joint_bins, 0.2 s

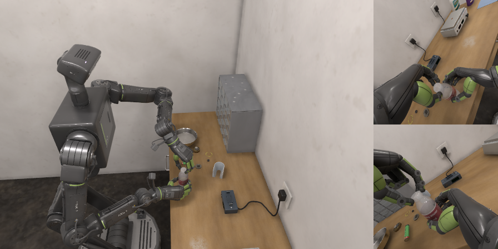R joints -14 24 -25 116 -5 -19 99, 417 -70 68, 42 85 -33, 89 -45 -1, 40, tips 16 20 124, 22 75 125, 4 75 125, -12 72 121, -28 72 109. L joints 72 19 -86 112 41 -75 61, 421 -64 146, 1 -1 -100, -83 56 -1, 22, tips 15 -29 123, 24 -66 125, 6 -65 124, -10 -40 65, -21 -39 58. Torso joints 461. Camera 391 -919 1074, 5 79 -61, 100 -7 -1

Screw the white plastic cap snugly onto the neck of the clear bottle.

128 128 128 128 128 128 128 67 128 128 128 128 128 128 128 128 128 128 127 128 128 128 128 128 128 128 128 129 127 128 16 129 121 124 127 132 127 127 132 126 128 128 127 128 128 128 128
